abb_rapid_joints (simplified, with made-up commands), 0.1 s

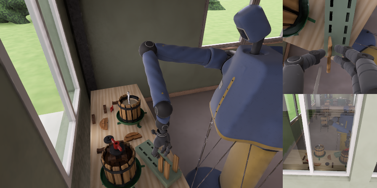R joints 102 -7 -113 112 -63 2 -19, 492 225 229, -1 0 -100, -70 -72 1, 21, tips 0 -23 177, 15 21 178, -15 21 179. Torso joints 776. Base. Camera 471 881 1095, 17 -83 -54, -98 -18 -4
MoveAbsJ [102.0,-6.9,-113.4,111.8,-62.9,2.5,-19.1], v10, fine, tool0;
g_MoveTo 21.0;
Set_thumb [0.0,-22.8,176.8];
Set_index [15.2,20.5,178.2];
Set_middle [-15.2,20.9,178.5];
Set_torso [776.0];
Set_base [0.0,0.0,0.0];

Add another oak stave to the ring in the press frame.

MoveAbsJ [100.8,-7.2,-114.4,111.0,-62.3,1.3,-19.6], v100, fine, tool0;
g_MoveTo 11.9;
Set_thumb [0.0,-17.3,176.7];
Set_index [15.2,15.6,178.1];
Set_middle [-15.2,15.0,178.5];
